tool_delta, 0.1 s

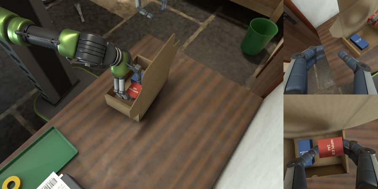R -27 624 396, 31 91 -26, -54 -5 -84, 54, tips 0 -36 145, 12 36 146, -12 36 147. L 59 504 674, 55 64 -54, -83 41 -38, 35, tips 0 27 145, 12 -25 147, -12 -26 147. Base. Camera 745, 0 86 52, 100 -1 0

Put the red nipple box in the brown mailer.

R506477501501501499485t500515497i500487498m500487498 L500500500t500500500i500500500m500500500 B500500500
